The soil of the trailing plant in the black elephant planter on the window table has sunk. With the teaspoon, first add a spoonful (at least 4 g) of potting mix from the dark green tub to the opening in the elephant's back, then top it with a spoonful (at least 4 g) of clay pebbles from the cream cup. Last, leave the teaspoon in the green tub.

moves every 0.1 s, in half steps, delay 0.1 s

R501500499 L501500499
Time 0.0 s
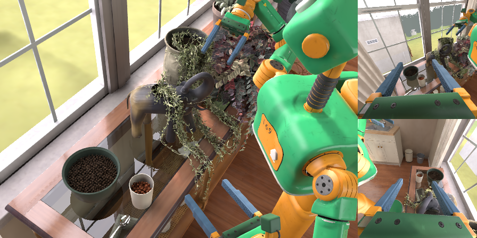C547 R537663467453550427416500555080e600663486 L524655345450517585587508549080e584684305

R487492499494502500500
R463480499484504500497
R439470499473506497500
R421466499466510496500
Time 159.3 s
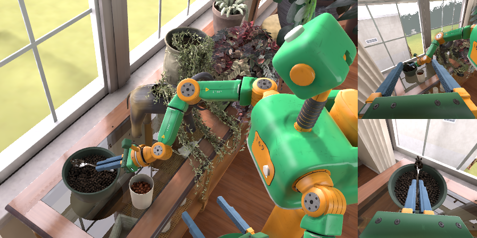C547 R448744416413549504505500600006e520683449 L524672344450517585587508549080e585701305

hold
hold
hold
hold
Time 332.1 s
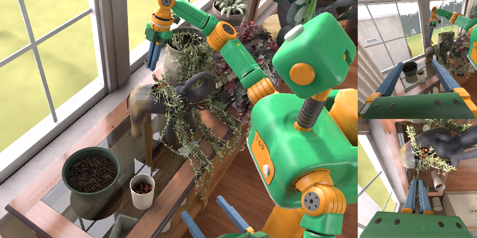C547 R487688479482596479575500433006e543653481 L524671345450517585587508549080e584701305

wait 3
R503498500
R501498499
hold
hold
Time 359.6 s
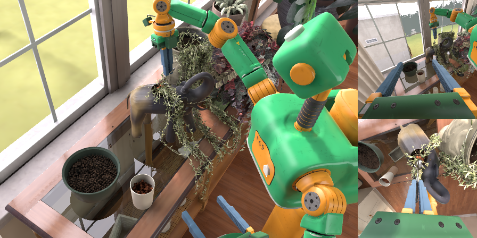C547 R502690476513598484579500562006e543648478 L524672345450517585587508549080e584701305

hold
hold
hold
hold
hold
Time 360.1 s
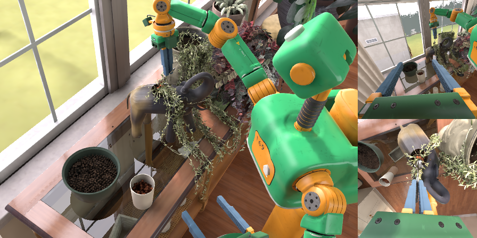C547 R502690476513598484579500562006e543648478 L524672345450517585587508549080e584701305

hold
hold
hold
hold
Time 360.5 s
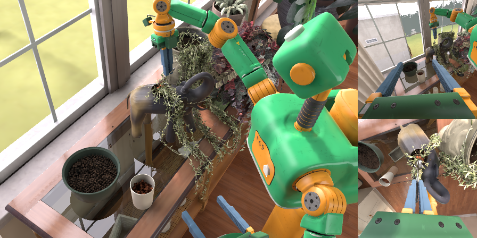C547 R502690476513598484579500562006e543648478 L524672345450517585587508549080e584701305

hold
hold
hold
hold
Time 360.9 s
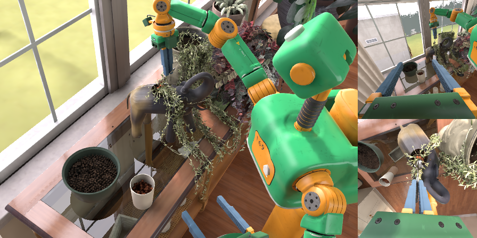C547 R502690476513598484579500562006e543648478 L524672345450517585587508549080e584701305

hold
hold
hold
hold
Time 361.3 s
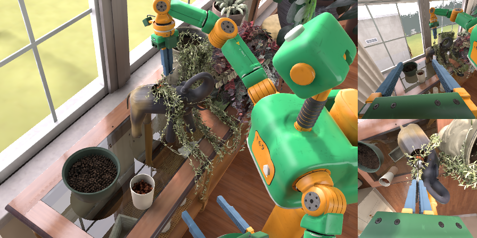C547 R502690476513598484579500562006e543648478 L524672345450517585587508549080e584701305

hold
hold
hold
hold
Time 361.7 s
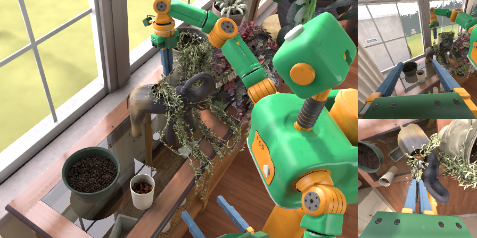C547 R502690476513598484579500562006e543648478 L524672345450517585587508549080e584701305

hold
hold
hold
hold
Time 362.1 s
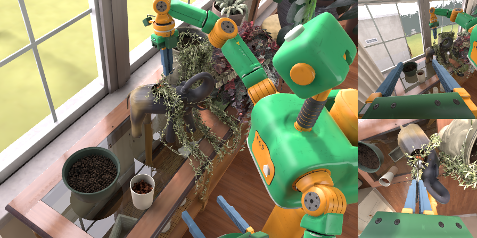C547 R502690476513598484579500562006e543648478 L524672345450517585587508549080e584701305

hold
hold
hold
hold
